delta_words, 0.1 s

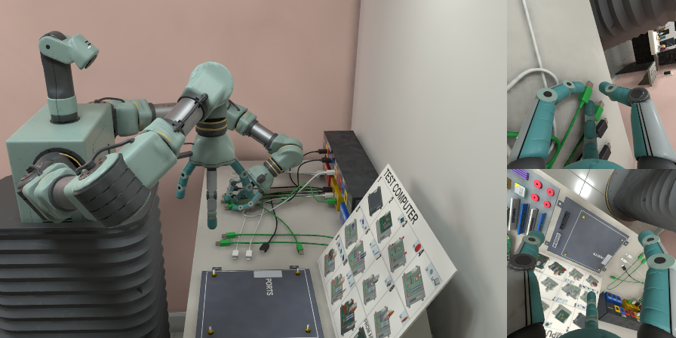R -81 502 959, 0 100 0, -2 0 100, 142, tips 0 -82 147, 71 41 147, -71 41 147. L -68 780 1490, -76 59 -27, -55 -81 -20, 29, tips 0 22 147, 18 -11 147, -19 -15 148. Base. Camera 805, 0 41 91, 100 0 0

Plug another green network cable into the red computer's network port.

R right 0 tipaway 0 L right 1 down 3 away 3 tipaway 0 open 3t500500500i500500500m499496501 B500500500
